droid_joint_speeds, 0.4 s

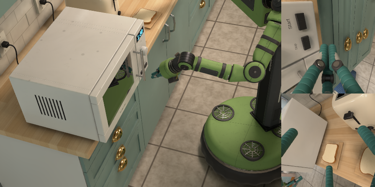R joints -37 53 52 140 48 -52 -138, 447 -421 256, 94 -6 -33, -14 -96 -24, 102. L joints 42 24 -43 86 -121 58 -80, 600 31 41, 42 -60 -68, -75 20 -63, 2. Torso joints 804. Camera 1166 1480 1514, -23 -66 -71, -91 40 -8

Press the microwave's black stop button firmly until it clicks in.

[0.00, 0.00, 0.00, 0.01, 0.00, -0.01, 0.00, 0.00, 0.22, -0.27, -0.06, -0.44, 0.00, -0.05, -0.10, 1.00, 0.000]
